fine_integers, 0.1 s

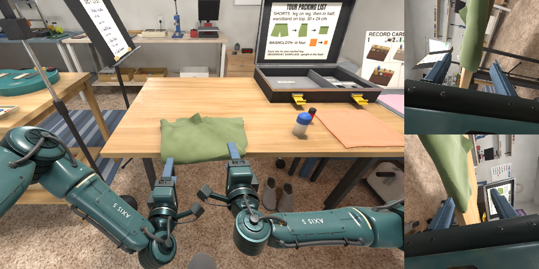R 468 -80 831, 100 5 -8, 8 2 100, 68. L 464 92 775, 100 0 -1, -1 -1 -100, 72. Base. Head 0 38. Camera 116 0 1188, 79 0 -62, 0 -100 0
46842,-7980,83063,12306,13095,11960,6832,46378,9151,77485,-12194,12134,-12121,7249,0,0,0,3,6627

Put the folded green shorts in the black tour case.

46244,-8530,82394,12849,12874,11661,6832,46385,9155,77526,-12194,12128,-12122,7249,13,-6,0,18,6621
